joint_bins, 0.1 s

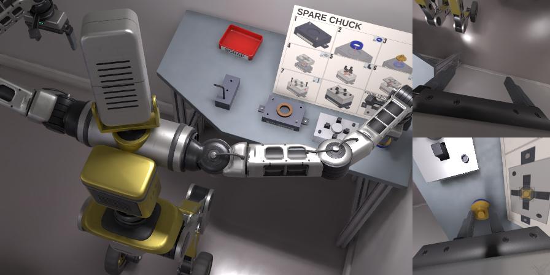R joints 109 78 -114 51 -83 88 -117, 372 -664 36, 0 0 -100, 100 -3 0, 30. L joints 14 114 16 119 127 -103 33, 278 352 234, 0 0 -100, 0 100 0, 110. Torso joints 302. Base. Camera -487 -399 1408, 44 17 -88, 31 -95 -2

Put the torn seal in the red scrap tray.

130 128 129 128 126 131 128 70 128 128 128 128 128 128 128 255 128 128 128 128
